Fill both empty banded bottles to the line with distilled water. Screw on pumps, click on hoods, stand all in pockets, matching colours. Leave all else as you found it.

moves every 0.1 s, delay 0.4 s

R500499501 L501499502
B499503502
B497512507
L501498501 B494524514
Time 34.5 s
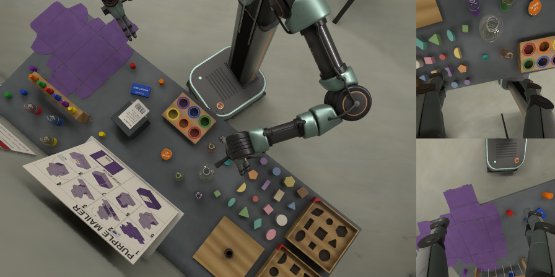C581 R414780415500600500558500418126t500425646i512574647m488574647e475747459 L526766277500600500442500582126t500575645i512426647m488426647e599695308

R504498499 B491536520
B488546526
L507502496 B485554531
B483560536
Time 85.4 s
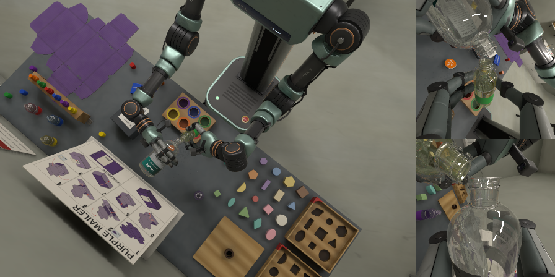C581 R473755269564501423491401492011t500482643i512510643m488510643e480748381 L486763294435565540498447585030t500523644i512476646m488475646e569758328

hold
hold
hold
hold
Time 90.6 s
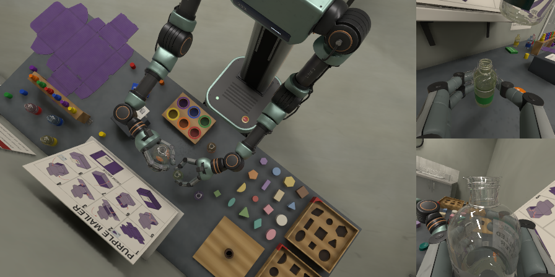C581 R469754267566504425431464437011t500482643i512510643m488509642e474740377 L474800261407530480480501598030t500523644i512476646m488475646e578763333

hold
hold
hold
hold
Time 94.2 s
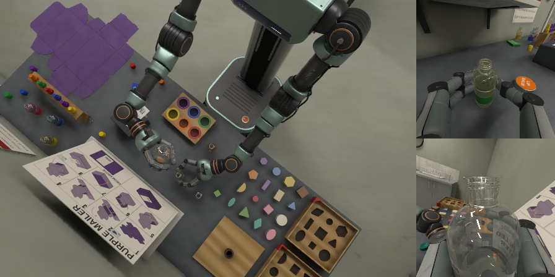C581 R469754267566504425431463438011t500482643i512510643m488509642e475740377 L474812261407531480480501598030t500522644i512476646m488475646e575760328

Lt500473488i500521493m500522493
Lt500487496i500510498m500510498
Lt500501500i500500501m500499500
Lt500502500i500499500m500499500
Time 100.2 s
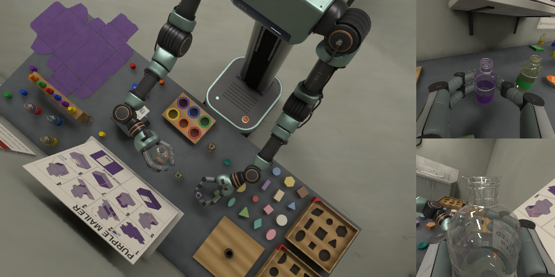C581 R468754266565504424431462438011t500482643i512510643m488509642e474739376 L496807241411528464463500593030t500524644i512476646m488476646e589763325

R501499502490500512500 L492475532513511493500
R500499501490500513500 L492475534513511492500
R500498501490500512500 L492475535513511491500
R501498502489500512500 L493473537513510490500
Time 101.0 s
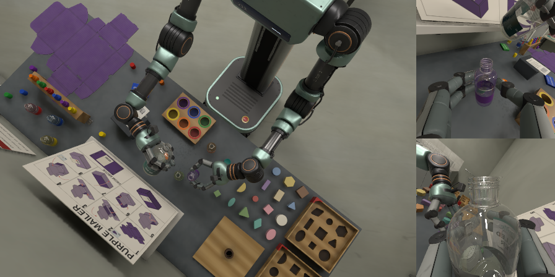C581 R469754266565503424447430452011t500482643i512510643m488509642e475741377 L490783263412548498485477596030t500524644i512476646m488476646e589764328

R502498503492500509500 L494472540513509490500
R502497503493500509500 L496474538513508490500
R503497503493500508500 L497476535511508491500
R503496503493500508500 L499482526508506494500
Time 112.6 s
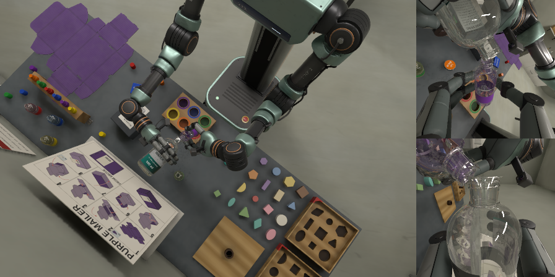C581 R473753271566500425505400504011t500482643i512510643m488509642e479747381 L485763294433563539497446584030t500523644i512476646m488476646e570759329

hold
hold
hold
hold
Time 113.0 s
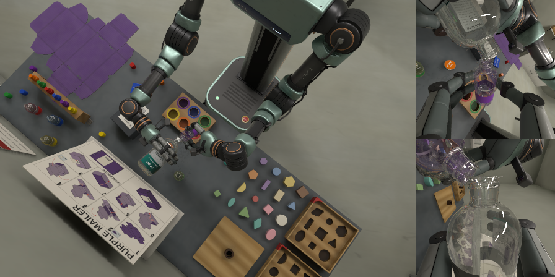C581 R473753271566500425505400504011t500482643i512510643m488509642e479747381 L485763294433563539497445584030t500523644i512476646m488476646e570759329

hold
R501498501500500501500
hold
hold
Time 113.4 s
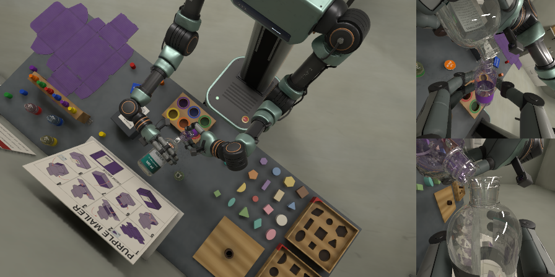C581 R473753271566500425505400504011t500482643i512510643m488509642e479747381 L485763294433563539497446584030t500523644i512476646m488476646e570759329

hold
hold
hold
hold
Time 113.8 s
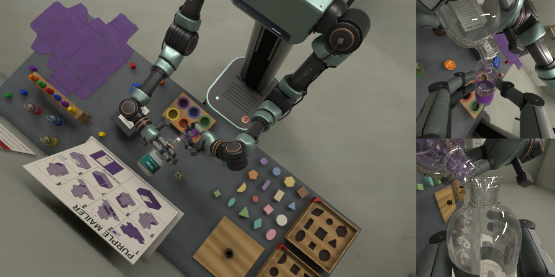C581 R473753271566500425505400504011t500482643i512510643m488509642e479747381 L485763294433563539497446584030t500523644i512476646m488476646e570759329

hold
hold
hold
hold
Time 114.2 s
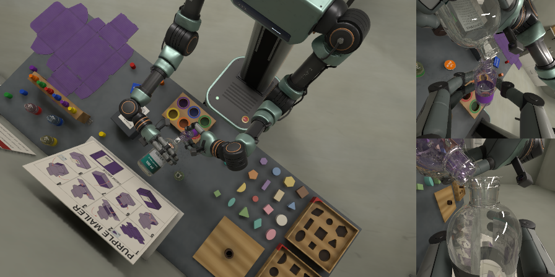C581 R473752271566500425505400504011t500482643i512510643m488509642e479747381 L485763294433563539497445584030t500523644i512476646m488476646e570759329

R501498502499500501500
hold
hold
hold
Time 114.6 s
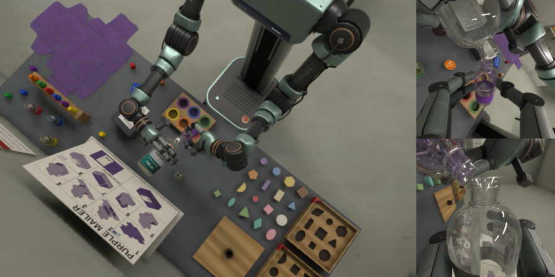C581 R473752271566500425505400504011t500482643i512510643m488509642e479747381 L485763294433563539497446584030t500523644i512476646m488476646e570759329

hold
hold
hold
R501498501
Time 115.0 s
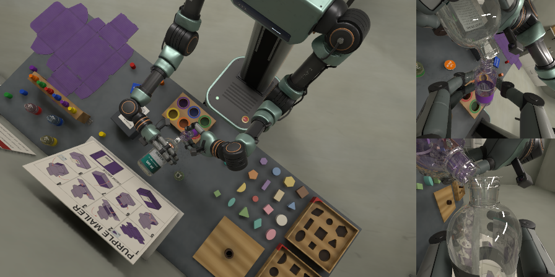C581 R473752271566500425506400505011t500482643i512510643m488509642e479747381 L485763294433563539497446584030t500523644i512476646m488476646e570759329

hold
hold
hold
hold
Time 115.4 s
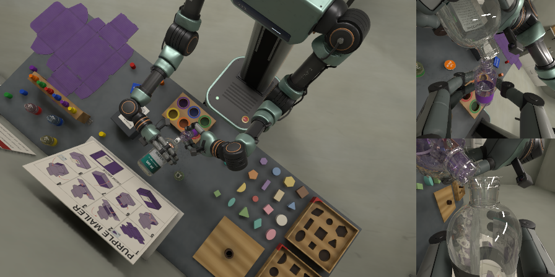C581 R473752271566500425506400505011t500482643i512510643m488509642e479747381 L485763294433563539497446584030t500523644i512476646m488476646e570759329

hold
hold
hold
hold
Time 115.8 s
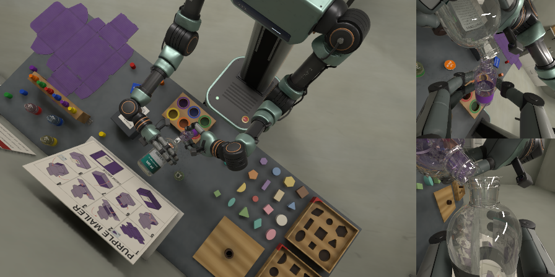C581 R473752271566500425506400505011t500482643i512510643m488509642e479747381 L485763294433563539497446584030t500523644i512476646m488476646e570759329

R501498501500500501500
hold
hold
hold
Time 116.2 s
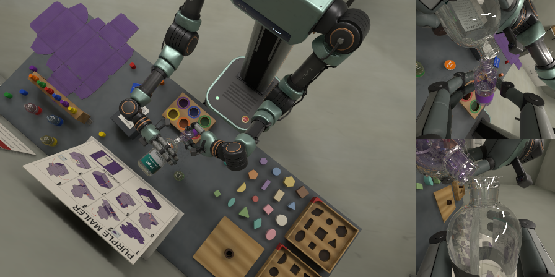C581 R473752271566500425506400505011t500482643i512510643m488509642e479747381 L485763294433563539497446584030t500523644i512476646m488476646e570759329

hold
hold
hold
hold
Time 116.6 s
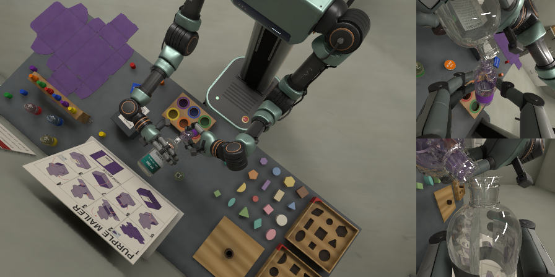C581 R473752270566500425506400505011t500482643i512510643m488509642e479747381 L485763294433563539497446584030t500523644i512476646m488476646e570759329

hold
hold
R501498502499500501500
hold
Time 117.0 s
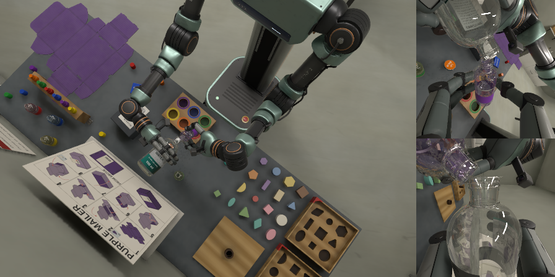C581 R473752270566500425506400505011t500482643i512510643m488509642e479747381 L485763294433563539497446584030t500523644i512476646m488476646e570759329

hold
hold
hold
hold
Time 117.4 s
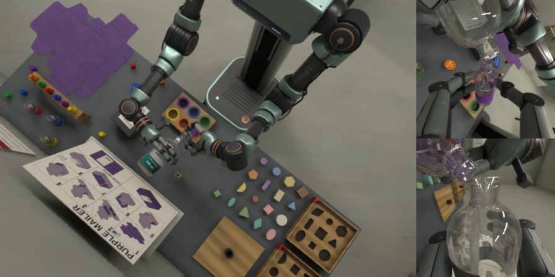C581 R474752271566500425507400506011t500482643i512510643m488509642e479747381 L485763294433563539497446584030t500523644i512476646m488476646e570759329

hold
hold
hold
hold
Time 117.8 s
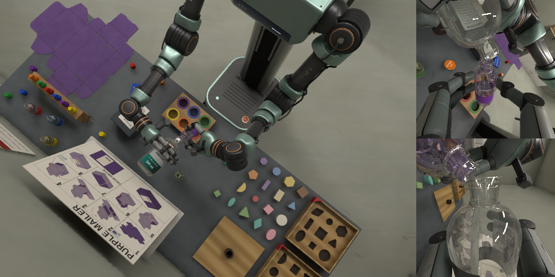C581 R473752271566500425507400506011t500482643i512510643m488509642e479747381 L485763294433563539497446584030t500523644i512476646m488476646e570759329

hold
hold
hold
hold
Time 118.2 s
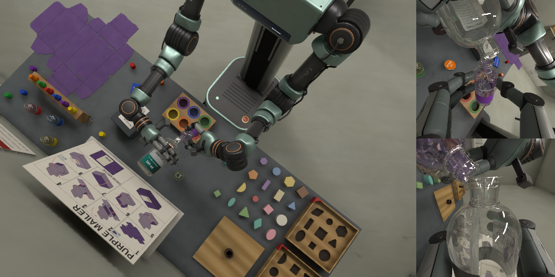C581 R473752271566500425507400506011t500482643i512510643m488509642e479747381 L485763294433563539497446584030t500523644i512476646m488476646e570759329

hold
hold
hold
hold
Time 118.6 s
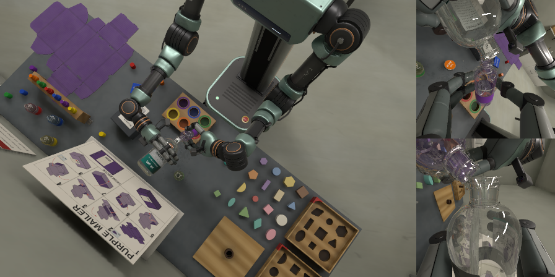C581 R473752271566500425507400506011t500482643i512510643m488509642e479747381 L485763294433563539497446584030t500523644i512476646m488476646e570759329

R501498502500500501500
hold
hold
hold
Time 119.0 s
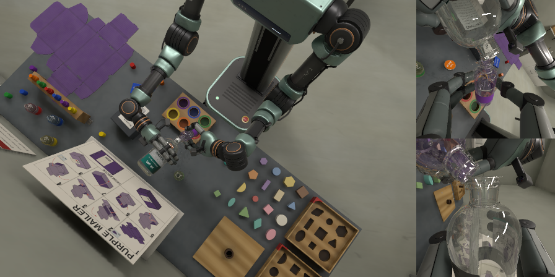C581 R473752271566500425507400506011t500482643i512510643m488509642e479747381 L485763294433563539497446584030t500523644i512476646m488476646e570759329

hold
hold
hold
hold
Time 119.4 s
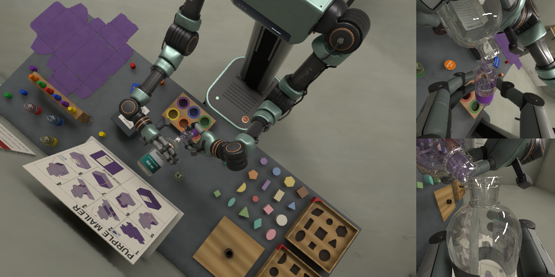C581 R474752271566500425507400506011t500482643i512510643m488509642e480747381 L485763294433563539497446584030t500523644i512476646m488476646e570759329

hold
R501498501499500501500
hold
hold
